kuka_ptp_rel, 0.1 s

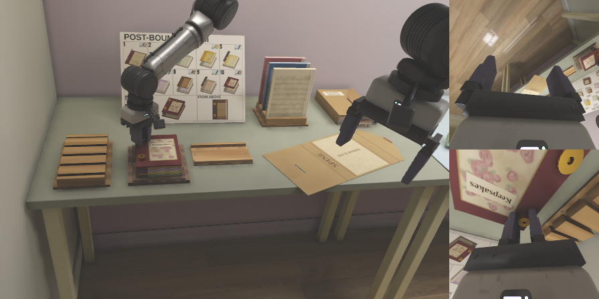R joints -21 19 9 84 23 -67 92, 222 -431 70, 0 -1 -100, 97 -23 0, 20. L joints 39 39 -52 110 55 -92 -139, 472 183 389, 9 -14 -99, -24 -96 12, 94. Torso joints 759. Base. Camera 1021 177 693, -77 -33 -54, -45 89 9

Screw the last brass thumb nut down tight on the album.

R: PTP_REL {A1 -0.10, A2 0.66, A3 -0.88, A4 0.03, A5 0.24, A6 0.38, A7 -0.21}
R: GRIP(16.4)
